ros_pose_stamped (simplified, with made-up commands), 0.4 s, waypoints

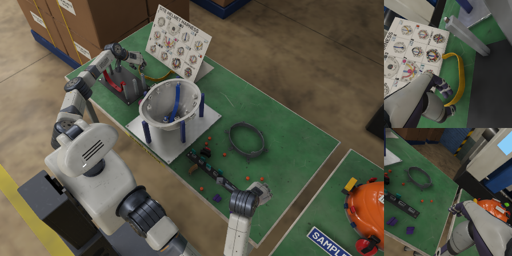R 389 -414 1010, 0 0 -100, 100 0 0, 96, tips 15 -12 123, 21 106 124, 4 106 125, -13 107 122, -28 104 102. L 673 578 794, 22 26 -94, -75 66 0, 22, tips 15 -29 124, 23 -66 125, 7 -65 126, -10 -40 66, -21 -39 59. Base. Camera -73 -557 2113, 41 39 -83, 69 -73 0
right_pose: {position: {x: 0.3894, y: -0.4137, z: 1.0097}, orientation: {x: -0.707, y: -0.707, z: 0.000, w: 0.000}}
right_gripper: {position: 0.0960}
right_thumb: {thumb_x: 0.0150, thumb_y: -0.0120, thumb_z: 0.1231}
right_index: {index_x: 0.0211, index_y: 0.1056, index_z: 0.1242}
right_middle: {middle_x: 0.0040, middle_y: 0.1063, middle_z: 0.1253}
right_ring: {ring_x: -0.0125, ring_y: 0.1067, ring_z: 0.1216}
right_little: {little_x: -0.0281, little_y: 0.1044, little_z: 0.1022}
left_pose: {position: {x: 0.6729, y: 0.5781, z: 0.7938}, orientation: {x: -0.408, y: 0.897, z: 0.072, w: 0.156}}
left_gripper: {position: 0.0217}
left_thumb: {thumb_x: 0.0146, thumb_y: -0.0289, thumb_z: 0.1244}
left_index: {index_x: 0.0234, index_y: -0.0657, index_z: 0.1254}
left_middle: {middle_x: 0.0065, middle_y: -0.0654, middle_z: 0.1256}
left_ring: {ring_x: -0.0095, ring_y: -0.0399, ring_z: 0.0661}
left_little: {little_x: -0.0212, little_y: -0.0392, little_z: 0.0594}
base: {forward: 0.0000, left: 0.0000, turn_left: 0.000}

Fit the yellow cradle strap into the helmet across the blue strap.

right_pose: {position: {x: 0.3890, y: -0.4135, z: 1.0094}, orientation: {x: -0.707, y: -0.707, z: 0.000, w: 0.000}}
right_thumb: {thumb_x: 0.0149, thumb_y: -0.0120, thumb_z: 0.1231}
left_pose: {position: {x: 0.6736, y: 0.5793, z: 0.7786}, orientation: {x: -0.408, y: 0.896, z: 0.073, w: 0.156}}
left_gripper: {position: 0.0221}
left_thumb: {thumb_x: 0.0145, thumb_y: -0.0287, thumb_z: 0.1244}
left_index: {index_x: 0.0242, index_y: -0.0660, index_z: 0.1263}
left_middle: {middle_x: 0.0065, middle_y: -0.0651, middle_z: 0.1258}
left_ring: {ring_x: -0.0096, ring_y: -0.0399, ring_z: 0.0657}
left_little: {little_x: -0.0214, little_y: -0.0391, little_z: 0.0589}
base: {forward: 0.0000, left: -0.0002, turn_left: 0.000}
